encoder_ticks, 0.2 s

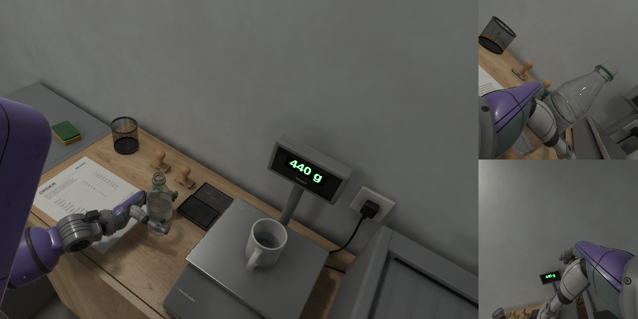R joints 30 72 82 125 -68 86 -113, 297 -320 508, 46 75 -48, 88 -31 36, 96, tips 15 -12 123, 21 106 124, 4 106 125, -13 107 122. L joints 36 31 -19 107 24 -17 93, 584 121 79, 49 -86 -15, -87 -50 1, 96, tips 15 12 123, 21 -104 125, 4 -106 125, -13 -106 122. Torso joints 378. Camera 196 -206 792, 66 28 -70, 53 -83 16
2386,2867,2979,3469,1269,3023,760,96,15,-12,123,21,106,124,4,106,125,-13,107,122,2454,2405,1828,3261,2321,1854,3109,96,15,12,123,21,-104,125,4,-106,125,-13,-106,122,378

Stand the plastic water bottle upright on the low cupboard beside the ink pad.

2386,2867,2979,3469,1269,3023,761,96,15,-12,123,21,106,124,4,106,125,-13,107,122,2430,2443,1840,3275,2343,1874,3115,96,15,13,122,21,-106,125,4,-106,125,-12,-107,122,378
